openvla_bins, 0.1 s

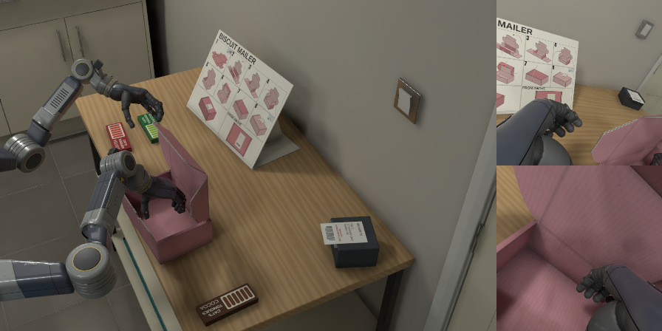R -240 121 1675, -5 78 62, 84 -30 45, 70, tips 15 4 124, 21 90 125, 4 89 125, -13 90 122, -28 92 108. L -303 -135 1799, 39 89 -22, -89 31 -33, 71, tips 15 -4 125, 21 -89 126, 4 -90 125, -13 -90 122, -28 -92 108. Base. Camera 2092, 0 -76 -65

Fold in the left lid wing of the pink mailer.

129 138 136 128 128 128 187 128 128 128 128 128 128 128 128 128 128 128 128 128 128 128 128 139 133 126 125 125 187 128 128 128 128 128 128 128 128 128 128 128 128 128 128 128 128 128 128
